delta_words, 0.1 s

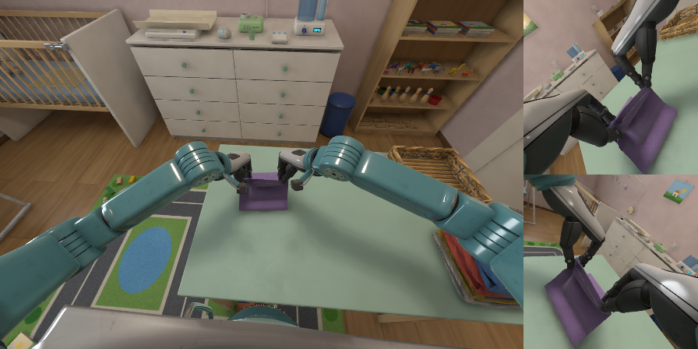R 63 467 349, -17 99 0, -41 -7 91, 0, tips 14 42 126, 21 50 125, 2 51 127. L -48 478 348, 13 99 1, -34 6 -94, 0, tips 16 -38 125, 22 -51 126, 3 -48 125. Base. Camera 1375, 0 79 61, 100 0 0

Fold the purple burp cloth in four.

R up 5 near 13 cw 1t504531487i498481491m503488493 L up 5 near 14 tipaway 0t502471487i496520490m502508496 B500500500
